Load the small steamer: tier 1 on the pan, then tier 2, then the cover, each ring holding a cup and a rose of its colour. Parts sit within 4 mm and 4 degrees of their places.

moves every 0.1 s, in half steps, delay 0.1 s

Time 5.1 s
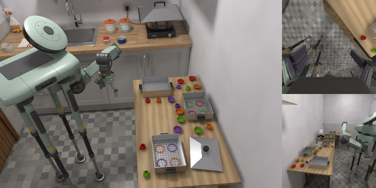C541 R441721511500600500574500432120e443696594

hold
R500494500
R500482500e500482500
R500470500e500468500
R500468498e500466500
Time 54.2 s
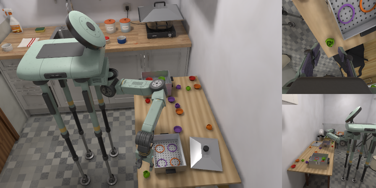C541 R495772410500600500591500459056e518706497

hold
R504520496
R506542494
R506560494
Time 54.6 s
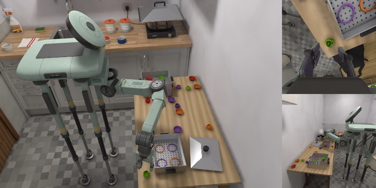C541 R495774410500600500591500459056e518707497

R502562498500500500497
R500552500
R500534500500500500492
R500518500
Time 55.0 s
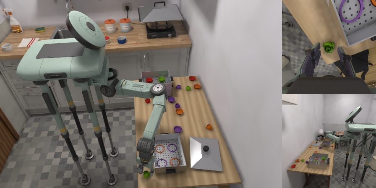C541 R496785409500600500591500459052e519713496

R500510500
hold
hold
R500500500500500500485
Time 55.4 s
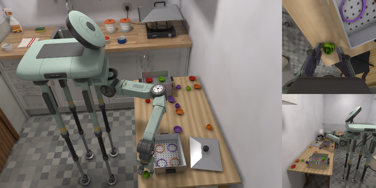C541 R496787409500600500591500459048e519714496

hold
hold
hold
hold
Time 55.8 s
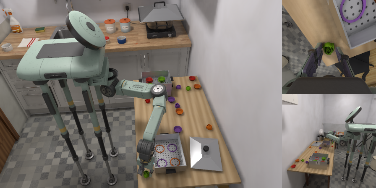C541 R496787409500600500591500459040e519714496

hold
hold
R500500500
hold
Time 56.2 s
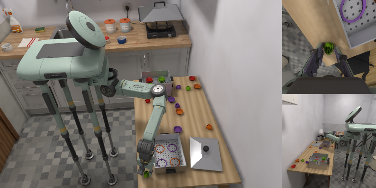C541 R496787409500600500591500459035e519714496

hold
R500474500
R500444500
R500414500
R500408500
